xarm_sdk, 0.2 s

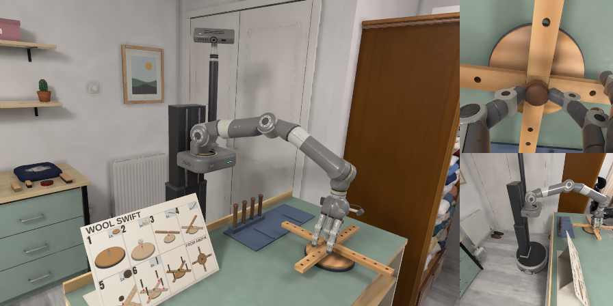R 803 67 96, 0 0 -100, 8 -100 0, 29, tips 0 -27 175, 30 95 176, 0 26 177, -30 95 176. Base. Camera 1265 -997 710, -69 68 -25, 70 72 4
arm.set_servo_cartesian([802.9, 67.0, 96.0, 179.9, -0.2, 4.5])
arm.set_gripper_position(163)
arm.move_thumb(0.0, -26.8, 175.4)
arm.move_index(30.3, 94.8, 176.0)
arm.move_middle(0.0, 25.7, 177.5)
arm.move_ring(-30.3, 94.9, 175.9)
base.move(0.0, 0.0, 0.0)

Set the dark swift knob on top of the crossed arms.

arm.set_servo_cartesian([804.3, 67.8, 94.8, 179.9, -0.2, -21.0])
arm.set_gripper_position(81)
arm.move_thumb(0.0, -7.6, 168.8)
arm.move_index(30.3, 94.4, 176.2)
arm.move_middle(0.0, -3.1, 165.8)
arm.move_ring(-30.3, 95.8, 175.8)
base.move(0.1, 0.0, 0.0)
